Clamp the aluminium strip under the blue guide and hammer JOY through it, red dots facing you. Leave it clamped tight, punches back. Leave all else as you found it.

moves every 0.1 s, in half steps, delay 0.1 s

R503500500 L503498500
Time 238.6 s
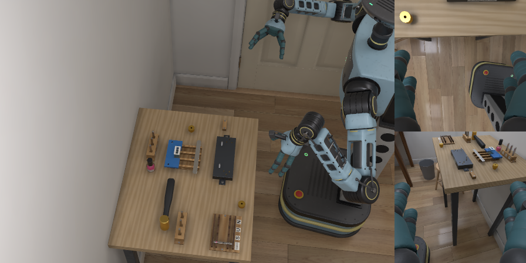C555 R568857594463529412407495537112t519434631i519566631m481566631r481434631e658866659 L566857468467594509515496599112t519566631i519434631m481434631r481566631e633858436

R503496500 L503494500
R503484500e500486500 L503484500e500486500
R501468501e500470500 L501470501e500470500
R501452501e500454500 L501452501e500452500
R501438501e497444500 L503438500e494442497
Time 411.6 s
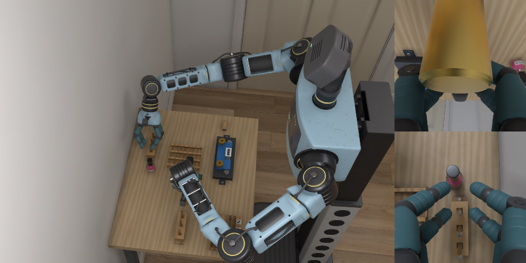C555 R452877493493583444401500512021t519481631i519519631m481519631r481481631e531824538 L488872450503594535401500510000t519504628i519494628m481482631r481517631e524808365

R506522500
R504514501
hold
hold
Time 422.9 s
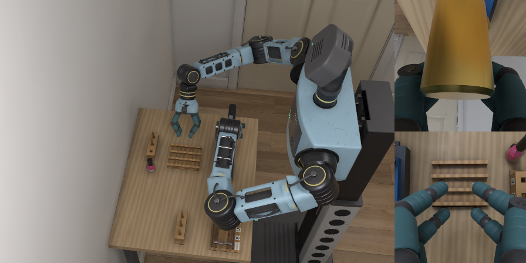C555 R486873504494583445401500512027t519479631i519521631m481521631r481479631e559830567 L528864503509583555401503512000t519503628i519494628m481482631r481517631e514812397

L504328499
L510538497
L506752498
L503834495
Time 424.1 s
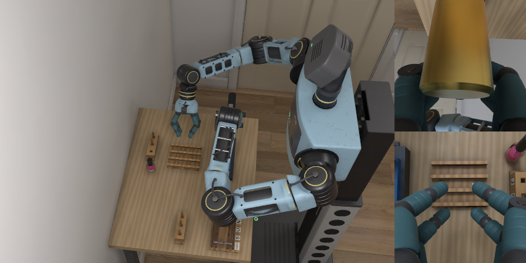C555 R486873504494583445401500512027t519479631i519521631m481521631r481479631e559830567 L527836504508583556401502511000t519503628i519494628m481482631r481517631e511801398

L506752498r500461475
L503832495
L506710490
L509528489
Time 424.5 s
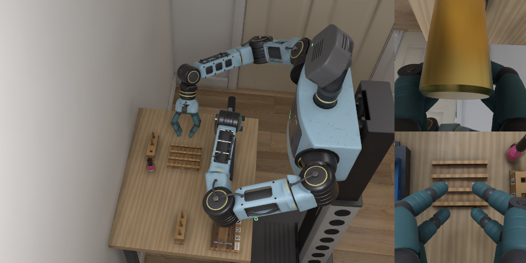C555 R486873504494583445401500512027t519479631i519521631m481521631r481479631e559830567 L527874504510582556401504512000t519503628i519494628m481482631r481517631e518820398

L508412492
L503374497
L498282501
L500216500e460368513
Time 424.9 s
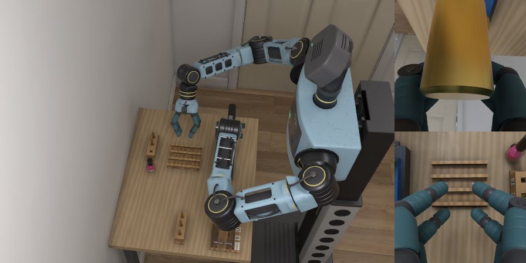C555 R486873504494583445401500512027t519479631i519521631m481521631r481479631e559830567 L528864503509583555401503512000t519503628i519494628m481482631r481517631e515813397

L504330499e476418511
L510538497e504512501
L504752499e536612494
L501834496e556646501
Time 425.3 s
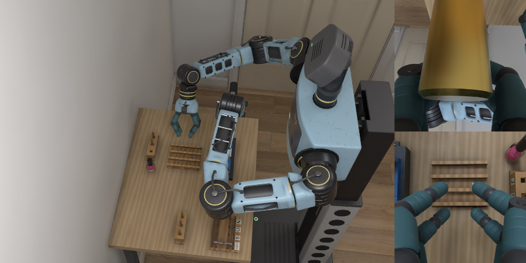C555 R486873504494583445401500512027t519479631i519521631m481521631r481479631e559830567 L528845504509583555401503512000t519503628i519494628m481482631r481517631e513809398

L506712490
L509528489
L508412490
L503374497
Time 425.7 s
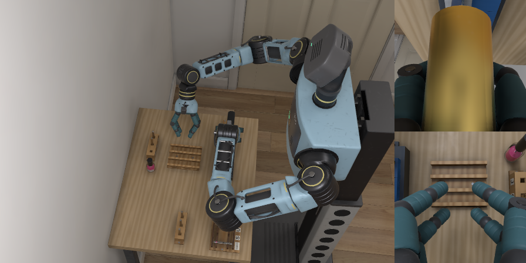C555 R486873504494583445401500512027t519479631i519521631m481521631r481479631e559830567 L528874504509583555401503512000t518503628i519494628m481483631r481517631e517817397

L498282501
L500216500
L504330499
L510538497e504514501
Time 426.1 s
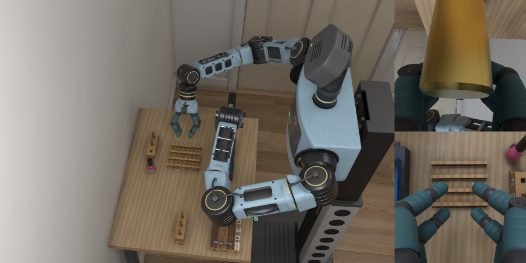C555 R486873504494583445401500512027t519479631i519521631m481521631r481479631e559830567 L527840504508582556401503511000t519503628i519494628m481482631r481517631e511802398

L504752499e536610494
L501832496e554644502
L506710490e537590500
L509528489
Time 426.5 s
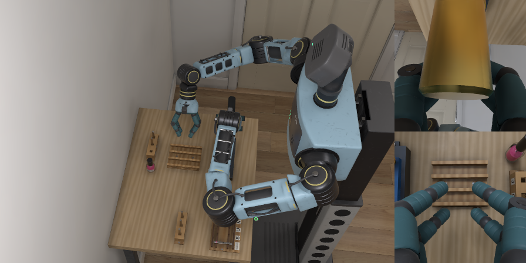C555 R486873504494583445401500512027t519479631i519521631m481521631r481479631e559830567 L527874504510582556401504512000t519503628i519494628m481483631r481517631e518820398

L508412492
L503398497
L501426498
hold
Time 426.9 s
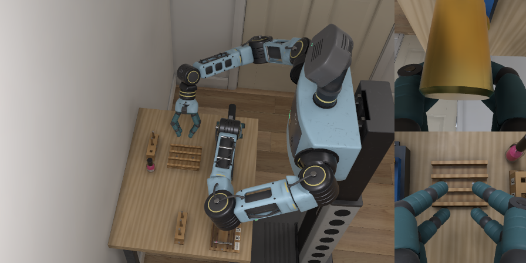C555 R486873504494583445401500512027t519479631i519521631m481521631r481479631e559830567 L528866503509583555401503512000t519503628i519494628m481483631r481517631e515814397

hold
L501492498
hold
hold
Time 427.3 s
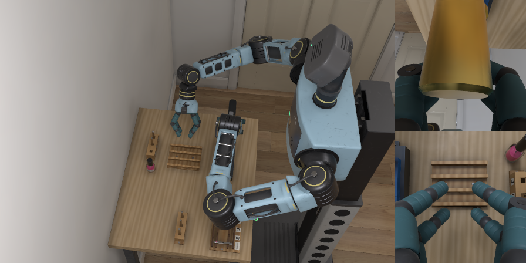C555 R486873504494583445401500512027t519479631i519521631m481521631r481479631e559830567 L528863503509582556401503512000t519503628i519494628m481483631r481517631e515814397

Rt500503499i500496499m500497499r500502499 L499488488
Rt500508497i500489496m500490497r500510497 L493480475498500501500
Rt500503499i500496499m500496499r500503499 L481470447497500503500
Rt500507498i500490497m500490497r500510497 L472466419
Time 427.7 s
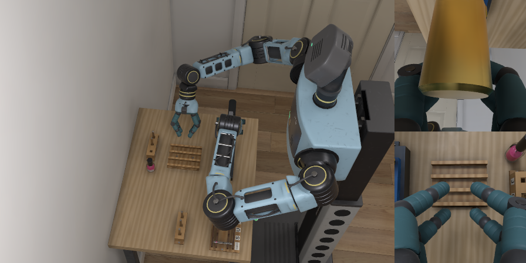C555 R486873504494583445401500512016t519484630i519516629m481516629r481484629e559830567 L527861501509583556401503512000t519503628i519494628m481483631r481517631e515812393

Rt500497502i500504502m500504502r500497502 L460464393495500504500
R503498497 L454464378
R512496492m500506502 L452464370494502502500
R525492487 L452466368
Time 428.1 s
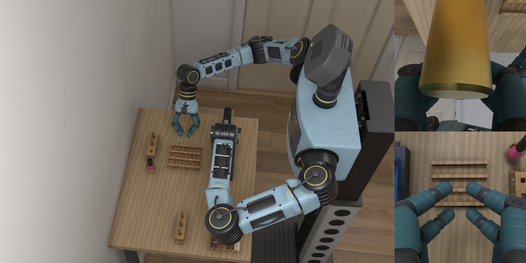C555 R486873504494583445401500512019t519482631i519517630m481518631r481483630e559830567 L520856485507583555401501512000t519503628i519494628m481483631r481517631e518807376

R549488476 L452468368494500502500
R574486465 L452472370494500502500
R596486455e543490530 L453476374494500502500e561464413
R610486447 L458482383494500502500e558470430
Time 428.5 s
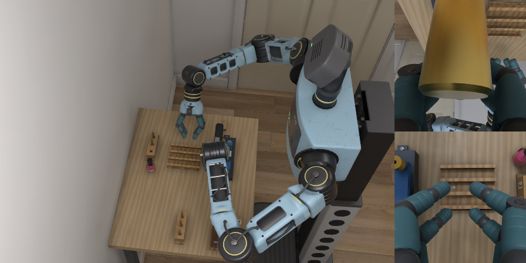C555 R494871500493583445401500512021t519481632i519518631m481519631r481482631e564829570 L512851463507585553401501512000t519503628i519494628m481483631r481517631e528802358

R617488443 L467488409e546476448
R619488443 L476496436496500501500e531486469
R614492446 L489500466
R603496451 L496500485496500501500
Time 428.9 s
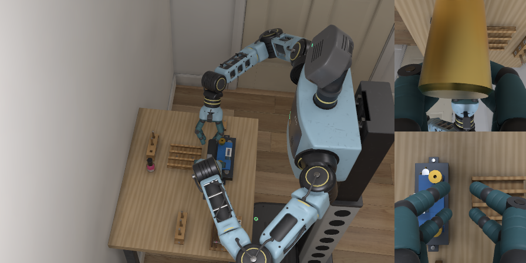C555 R512869491493583445401500512021t519481632i519518631m481519631r481482631e572827575 L506850449506585552401500512000t519503628i519494628m481483631r481517631e535799350

R579500464
R553504475
R529504486
hold
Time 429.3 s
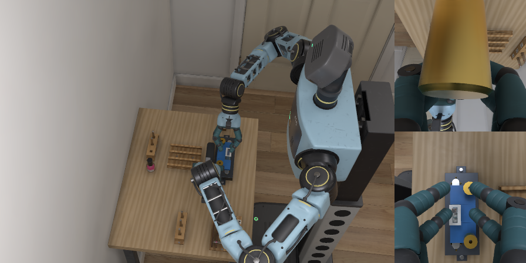C555 R525869485493583445401500512021t519481632i519518631m481519631r481482631e576828575 L506850448506586551401500512000t519503628i519494628m481483631r481517631e535799350

hold
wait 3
R502500501
R503502503 L502496501
hold
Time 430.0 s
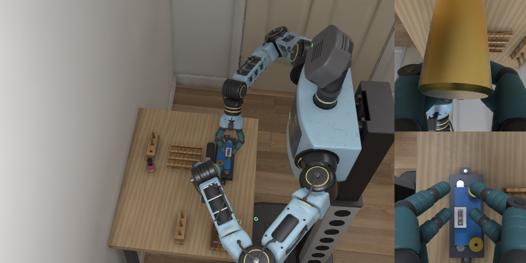C555 R526870484494583445401500512021t519481632i519518631m481519631r481482631e576828575 L506850448506586551401500512000t519503628i519494628m481483631r481517631e535799350

hold
hold
hold
R502506501
R502514501498502501500
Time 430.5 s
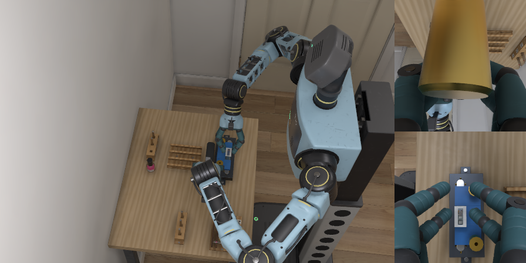C555 R526870485494583445401500512021t519481632i519518631m481519631r481482631e576827576 L506850448506586551401500512000t519503628i519494628m481483631r481517631e535799350

R502524501
R504530501
R504528499
R502524499
